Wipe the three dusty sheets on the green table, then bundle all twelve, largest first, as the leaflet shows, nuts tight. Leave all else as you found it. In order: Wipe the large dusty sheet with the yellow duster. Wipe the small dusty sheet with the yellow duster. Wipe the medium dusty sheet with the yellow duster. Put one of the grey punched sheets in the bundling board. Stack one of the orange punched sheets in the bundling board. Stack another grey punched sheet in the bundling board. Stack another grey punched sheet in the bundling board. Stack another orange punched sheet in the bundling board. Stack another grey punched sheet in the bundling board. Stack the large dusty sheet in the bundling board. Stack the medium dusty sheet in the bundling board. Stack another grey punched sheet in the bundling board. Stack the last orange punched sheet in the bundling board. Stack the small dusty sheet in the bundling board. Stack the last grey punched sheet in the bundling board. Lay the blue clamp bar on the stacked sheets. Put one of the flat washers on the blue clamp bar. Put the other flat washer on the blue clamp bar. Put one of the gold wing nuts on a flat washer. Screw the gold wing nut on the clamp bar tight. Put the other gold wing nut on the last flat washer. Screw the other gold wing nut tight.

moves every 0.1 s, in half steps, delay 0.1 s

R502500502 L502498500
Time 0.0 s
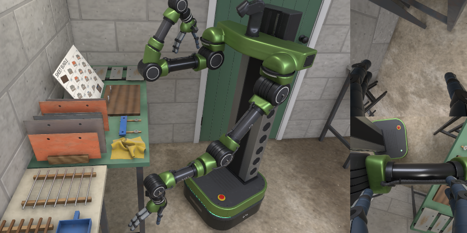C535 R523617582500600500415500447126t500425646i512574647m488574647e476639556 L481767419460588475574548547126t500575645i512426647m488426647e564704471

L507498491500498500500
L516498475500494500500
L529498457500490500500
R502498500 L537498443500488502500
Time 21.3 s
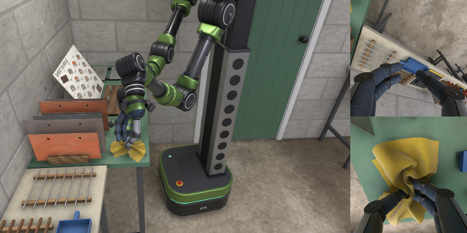C535 R459695469500600499498501600000t500493646i512510647m488509647e491619564 L468635407476592469562490422024t500521646i512480646m488480646e516639489

Rt500533476i500474485m500472484
Rt500532477
Ri500475486m500473485
hold
R502494504
R502482504
R500460504
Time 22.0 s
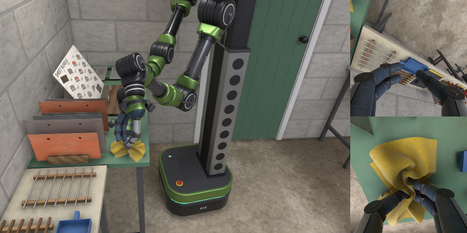C535 R459695469500600500498500600000t500495645i512509646m488508646e491619565 L468635407476592469562490422024t500521646i512480646m488480646e516639489

R500434504
R500408504
R502388504
R502382504
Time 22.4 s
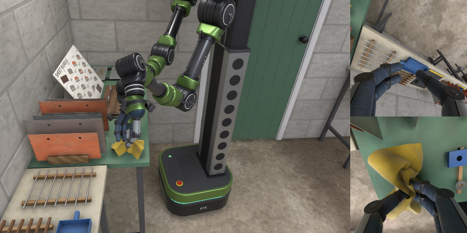C535 R459684469500600499498501600000t500495645i512509646m488508646e492621567 L468635407476592469562490422024t500521646i512480646m488480646e516639489

R502394504
R502422504
R500454502
hold
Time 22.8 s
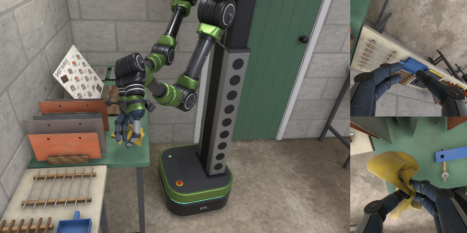C535 R459667469500600499498501600000t500495645i512509646m488508646e492622567 L468635407476592469562490422024t500521646i512480646m488480646e516639489

hold
hold
hold
hold
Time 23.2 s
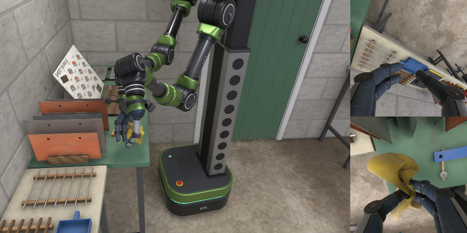C535 R459666469500600500498500600000t500495645i512509646m488508646e492621566 L468635407476592469562490422024t500521646i512480646m488480646e516639489

hold
hold
hold
hold
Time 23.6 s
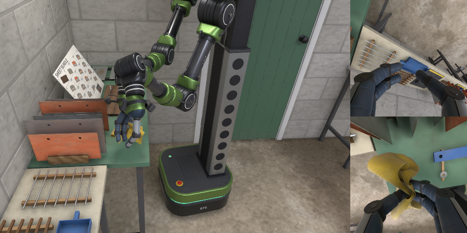C535 R459666469500600500498500600000t500495645i512509646m488508646e492621566 L468635407476592469562490422024t500521646i512480646m488480646e516639489

hold
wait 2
R501498534498504496500
R502498568495508492500
R499498604493514489500
